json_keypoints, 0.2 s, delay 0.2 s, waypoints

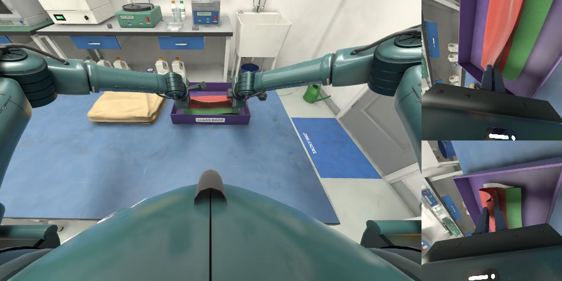R 657 -106 79, 68 5 -73, -73 -2 -69, 13. L 655 104 79, 68 -6 -73, -73 0 -68, 3. Base. Head 0 52. Camera 105 0 467, 62 0 -78, 0 -100 0
{"right": {"points": [574.6, -111.6, 166.6, 668.6, -105.3, 90.5, 644.9, -105.8, 68.2]}, "left": {"points": [572.5, 111.0, 165.8, 646.3, 103.8, 70.8, 662.7, 103.9, 86.2]}, "base": [0.0, 0.0, 0.000], "head": [-0.001, 0.900]}

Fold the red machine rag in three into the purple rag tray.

{"right": {"points": [571.8, -111.6, 162.0, 663.3, -105.3, 83.5, 643.9, -105.7, 65.3]}, "left": {"points": [569.1, 110.5, 160.7, 642.1, 103.3, 64.9, 660.1, 103.4, 81.9]}, "base": [-0.5, 0.0, 0.000], "head": [-0.004, 0.899]}
